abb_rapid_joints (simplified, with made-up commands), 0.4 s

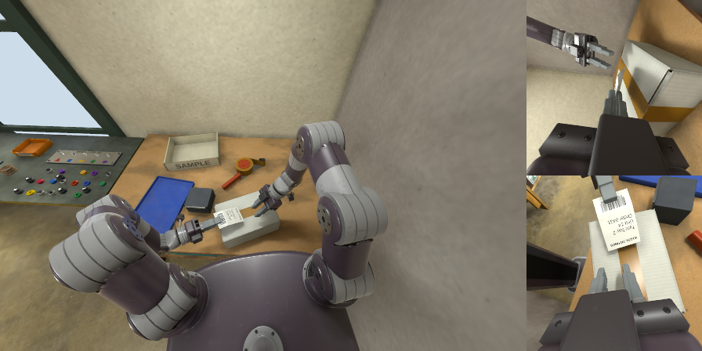R joints -4 27 41 99 -113 -43 19, 357 -25 169, -14 62 -77, 97 23 1, 30. L joints 39 32 77 73 -107 -80 -93, 331 137 167, 36 -92 -16, -5 15 -99, 0. Torso joints 795. Base. Camera 16 -9 872, 60 -8 -80, -13 -99 0
T_ROB_R: MoveAbsJ [-4.3,27.1,40.8,98.8,-113.2,-43.5,18.5], v10, fine, tool0;
T_ROB_R: g_MoveTo 30.3;
T_ROB_L: MoveAbsJ [38.8,32.3,77.3,73.4,-107.0,-79.9,-93.3], v10, fine, tool0;
T_ROB_L: g_MoveTo 0.2;
Set_torso [794.6];
Set_base [0.0,0.0,0.0];

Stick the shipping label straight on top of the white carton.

T_ROB_R: MoveAbsJ [-5.9,27.0,41.5,98.8,-111.2,-42.9,17.9], v20, fine, tool0;
T_ROB_L: MoveAbsJ [33.7,40.6,76.0,66.9,-109.5,-78.8,-93.4], v150, fine, tool0;
Set_base [0.1,0.0,0.0];
